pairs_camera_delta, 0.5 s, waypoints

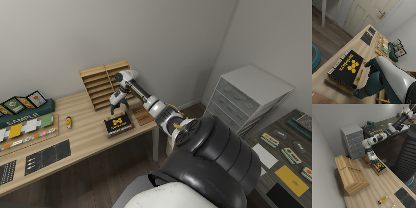R -215 37 789, 0 67 75, -89 35 -31, 52, tips 18 2 125, 14 96 126, 6 43 74, -10 40 66, -22 39 60. Base. Head -55 48. Camera 710, 0 -67 -74

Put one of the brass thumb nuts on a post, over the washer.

position x=+16 y=-2 z=+2 rotation rx=-0.1 ry=-1.3 rz=-1.5 grip=+5 thumb thumb_x=-3 thumb_y=-3 thumb_z=-1 index index_x=+1 index_y=-6 index_z=-1 middle middle_x=+0 middle_y=+0 middle_z=+0 ring ring_x=+0 ring_y=+0 ring_z=+0 little little_x=+0 little_y=+0 little_z=+0 | base forward=+0 left=+0 turn_left=+0.0
